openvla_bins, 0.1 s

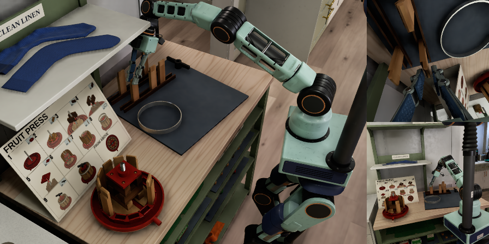R -199 -174 1604, -30 89 34, 76 44 -47, 20. Base. Camera 1108, 0 -73 -68

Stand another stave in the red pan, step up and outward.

128 128 128 128 128 128 0 128 128 128
